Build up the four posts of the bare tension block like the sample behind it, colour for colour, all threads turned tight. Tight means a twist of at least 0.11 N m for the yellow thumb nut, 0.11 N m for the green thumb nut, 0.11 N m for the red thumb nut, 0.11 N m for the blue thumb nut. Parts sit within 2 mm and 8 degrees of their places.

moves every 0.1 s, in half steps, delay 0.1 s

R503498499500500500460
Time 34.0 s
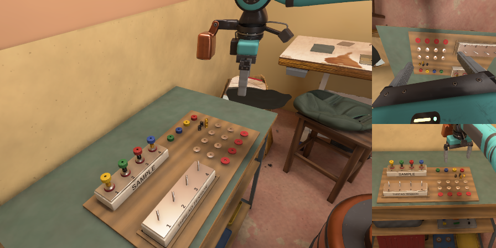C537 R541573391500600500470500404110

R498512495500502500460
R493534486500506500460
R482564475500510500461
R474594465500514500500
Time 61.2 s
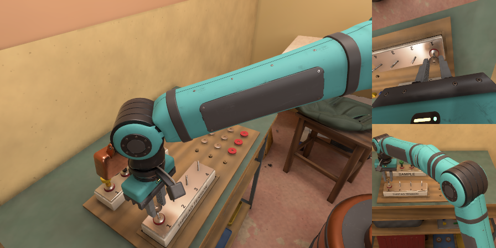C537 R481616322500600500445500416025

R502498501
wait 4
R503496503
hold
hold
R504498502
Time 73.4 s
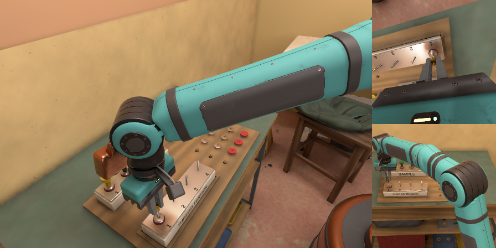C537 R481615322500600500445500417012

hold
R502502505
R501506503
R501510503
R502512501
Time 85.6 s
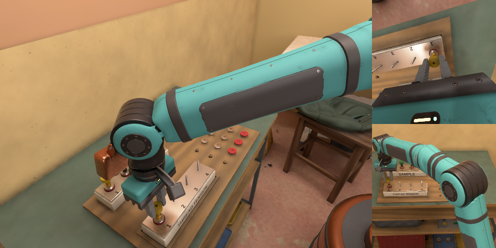C537 R481616322500600500445500417026

hold
hold
R504498502500506500500
R504498502500542500500
R504498502500584500500
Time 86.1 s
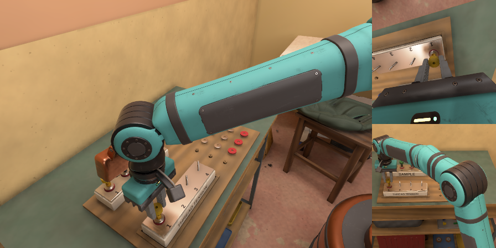C537 R481617322500600500444500417026

R504498502500618500500
R504498502500634500500
R504498502500640500500
R502498501500642500500
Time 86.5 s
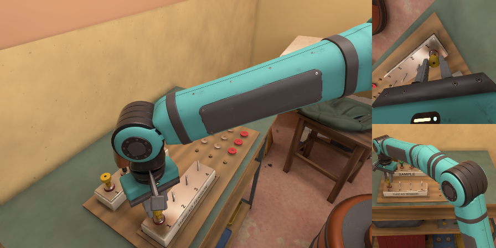C537 R481617322500600500411500455026

R502498501500642500500
R502498501500642500500
R502498501500640500500
R502498501500640500500
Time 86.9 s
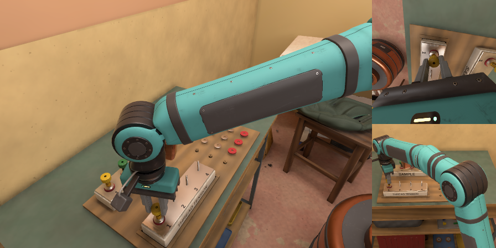C537 R481617322500600500405500530026

R502498501500640500500
R502498501500634500500
R502498501500598500500
R502498501500556500500
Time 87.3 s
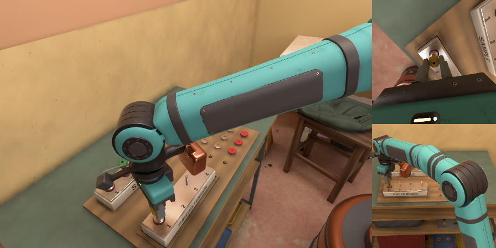C537 R481617322500600500443500582026

R502498501500522500500
hold
hold
hold
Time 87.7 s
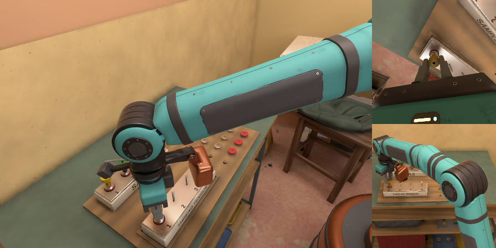C537 R481617322500600500474500597026

R502498501500500500510
R502498501500500500509
hold
hold
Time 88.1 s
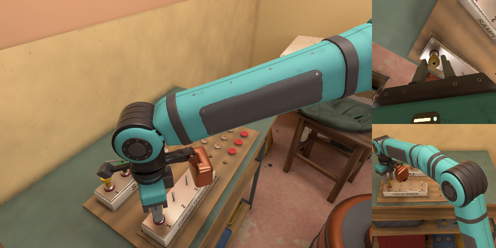C537 R481617322500600500474500597035

R504496502500474500500
R504496502500430500500
R504496502500388500500
R502496501500360500500
R502498501500350500500
